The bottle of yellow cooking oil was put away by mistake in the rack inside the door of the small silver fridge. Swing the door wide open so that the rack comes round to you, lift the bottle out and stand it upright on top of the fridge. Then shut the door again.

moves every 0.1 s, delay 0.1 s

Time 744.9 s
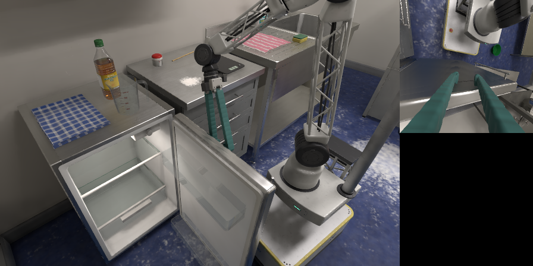C539 R529691453516588456554455429070e614525471

R469499475500516500500
R466499475500517500500
R463500477499518501500
R461500479499518501500
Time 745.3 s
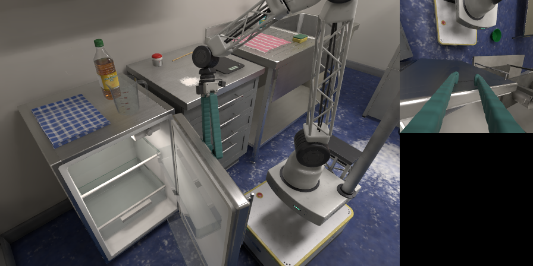C539 R516691442506589454536455418069e614525470

R460500481499518501500
R459500484499518501500
R459500487499518501500
R457500489499518501500
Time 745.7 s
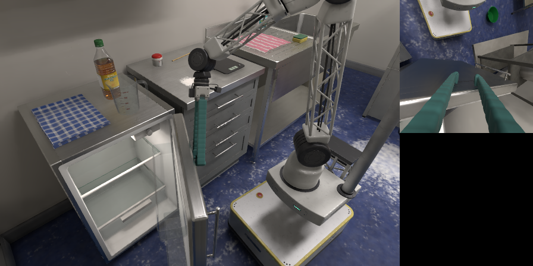C539 R499691434494589454515455412069e611525468

R456499492499518501500
R456500495499518501500
R456500497499518501500
R456500501500518501500
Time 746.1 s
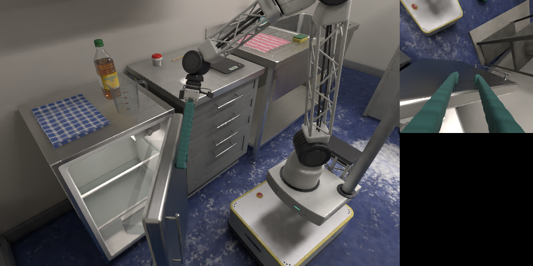C539 R479691430481589457488455411069e605526467

R456500503500518501500
R457499506500518501500
R457499509499518501500
R458499511499517501500
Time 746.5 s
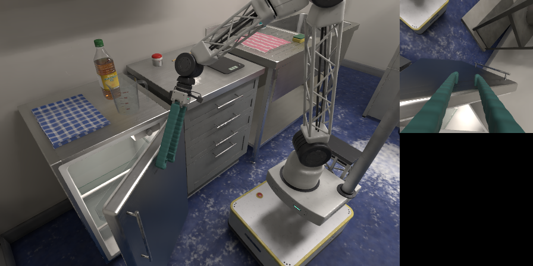C539 R463691432472589463469456416069e600527466

R460500513500516501500
R464500514500515501500
R470500514500514501500
R476500513500512501500
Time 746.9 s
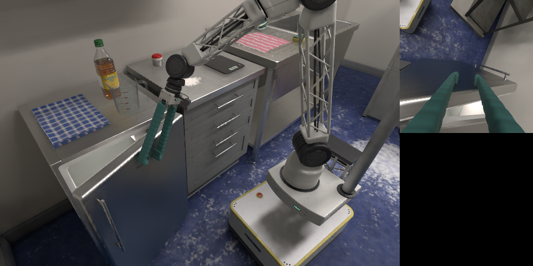C539 R447691437464589470450455426069e593529466

R480500511500509501500
R485500509500507501500
R488499507500506502500
R490500506500505501500
